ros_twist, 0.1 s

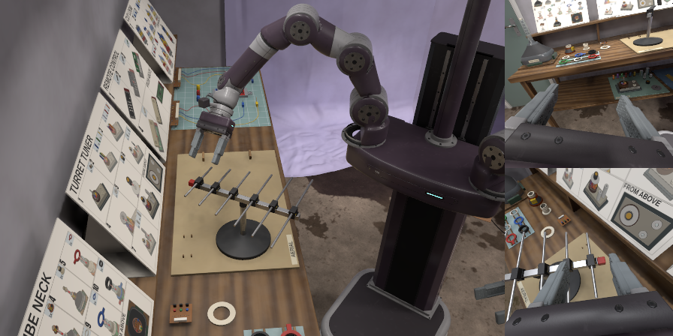R 407 -510 247, 72 14 -68, 19 -98 0, 63. L 314 293 114, 67 -71 -22, -73 -59 -35, 94. Base. Camera 1255 293 1075, -64 -48 -60, -60 80 1

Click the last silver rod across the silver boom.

right_twist: {linear: {x: -0.116, y: -0.022, z: 0.088}, angular: {x: -0.02, y: -0.02, z: 0.03}}
right_gripper: {position: 0.070}
left_twist: {linear: {x: -0.003, y: 0.001, z: 0.001}, angular: {x: 0.00, y: 0.00, z: 0.00}}
left_gripper: {position: 0.094}
cmd_vel: {linear: {x: 0.000, y: 0.000}, angular: {z: 0.00}}
